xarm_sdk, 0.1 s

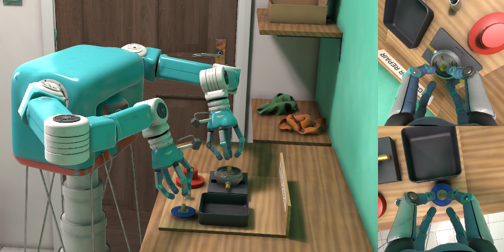R 410 -221 905, 37 3 -93, -57 -78 -26, 34, tips 0 -24 123, 23 0 123, 0 24 123, -23 0 123. L 476 -12 939, 30 -20 -93, -95 -19 -26, 33, tips 0 23 123, 23 0 123, 0 -23 123, -23 0 123. Base. Camera 917 -1577 1560, -32 89 -32, 94 34 2
right.set_servo_cartesian([410.4, -220.7, 905.2, -164.5, -15.5, -40.7])
right.set_gripper_position(232)
right.move_thumb(0.0, -23.7, 122.7)
right.move_index(22.7, 0.0, 123.4)
right.move_middle(0.0, 24.1, 123.2)
right.move_ring(-22.7, 0.0, 123.4)
left.set_servo_cartesian([476.2, -12.1, 939.1, -164.5, -14.5, -82.5])
left.set_gripper_position(220)
left.move_thumb(0.0, 23.1, 123.2)
left.move_index(23.0, 0.0, 123.3)
left.move_middle(0.0, -23.0, 123.3)
left.move_ring(-23.0, 0.0, 123.3)
base.move(0.0, 0.0, 0.0)

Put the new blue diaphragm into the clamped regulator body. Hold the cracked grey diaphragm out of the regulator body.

right.set_servo_cartesian([418.3, -221.8, 888.8, -164.4, -15.6, -40.6])
right.set_gripper_position(176)
right.move_thumb(0.0, -19.7, 123.6)
right.move_index(16.7, 0.0, 123.4)
right.move_middle(0.0, 19.1, 123.2)
right.move_ring(-16.7, 0.0, 123.4)
left.set_servo_cartesian([480.1, -17.1, 923.6, -164.5, -14.5, -82.5])
left.set_gripper_position(160)
left.move_thumb(0.0, 18.1, 123.2)
left.move_index(18.0, 0.0, 123.3)
left.move_middle(0.0, -18.0, 123.3)
left.move_ring(-18.0, 0.0, 123.3)
